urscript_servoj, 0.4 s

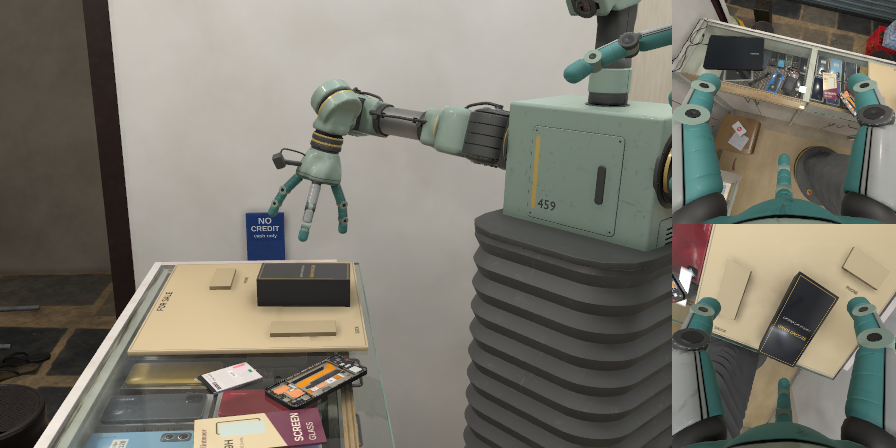R joints 106 88 -90 137 -133 120 -43, 335 -420 178, 22 -12 -97, -64 -77 -5, 142, tips 0 -82 146, 71 41 147, -71 41 146. L joints 112 65 -57 110 -117 109 -65, 475 297 471, 68 -34 -65, -4 -90 43, 142, tips 0 82 147, 71 -41 147, -71 -41 147. Torso joints 417. Base. Camera 1065 596 552, -59 -75 -29, -78 62 0
servoj([1.8451, 1.5313, -1.5761, 2.3858, -2.3278, 2.0897, -0.7450]) # right
rq_move(0) # right
set_thumb([0.000, -0.082, 0.146]) # right
set_index([0.071, 0.041, 0.147]) # right
set_middle([-0.071, 0.041, 0.146]) # right
servoj([1.9468, 1.1287, -0.9921, 1.9236, -2.0366, 1.8982, -1.1336]) # left
rq_move(0) # left
set_thumb([0.000, 0.082, 0.147]) # left
set_index([0.071, -0.041, 0.147]) # left
set_middle([-0.071, -0.041, 0.147]) # left
set_torso([0.417])
set_base([0.000, 0.000, 0.0000])

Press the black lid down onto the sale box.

halt
